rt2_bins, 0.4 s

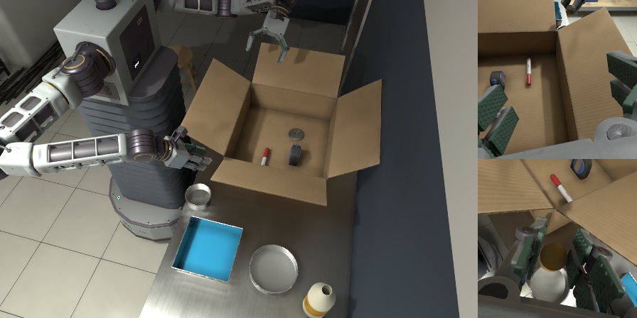R 451 -344 1097, 51 48 -71, 69 -72 1, 35. L 564 70 1224, -14 -79 -59, -95 -5 30, 112. Camera 734 -958 1997, -15 58 -80, 97 25 1

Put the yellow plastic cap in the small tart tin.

0 95 84 88 131 126 108 197 128 128 128 128 128 128 0
